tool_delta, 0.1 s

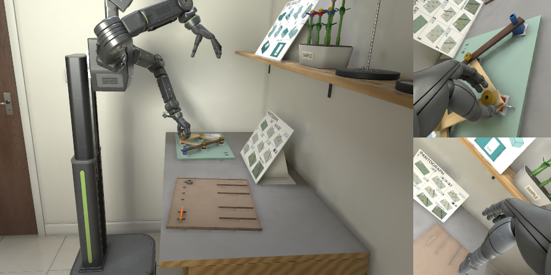R -2 76 1298, 0 100 0, 99 0 11, 81, tips 13 -10 103, 18 89 104, 3 90 105, -11 90 102, -24 88 86. L -123 593 1877, 1 100 0, -83 1 55, 32, tips 13 -17 104, 20 -62 106, 6 -61 105, -8 -34 55, -18 -33 50. Base. Camera 657, 1 30 95, 100 -3 0

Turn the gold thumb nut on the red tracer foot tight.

R500500500 L501502500499499431501t500500500m500500500r500500500l501500499 B500500500
